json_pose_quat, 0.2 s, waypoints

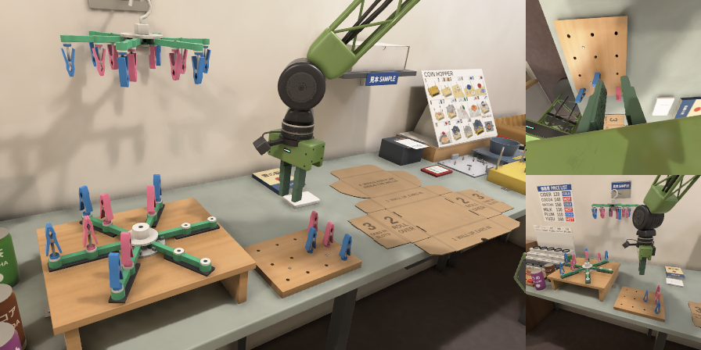R 752 -18 134, 0 0 -100, 77 -64 0, 25. Base. Camera 751 712 497, 8 -92 -40, -99 -11 7
{"arm": {"position": [0.752, -0.018, 0.134], "rotation": [0.000, 0.904, 0.427, 0.002], "gripper": 0.025}, "base": [0.000, 0.000, 0.000]}

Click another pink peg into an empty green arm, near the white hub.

{"arm": {"position": [0.710, -0.062, 0.116], "rotation": [0.000, 0.933, 0.359, -0.002]}}
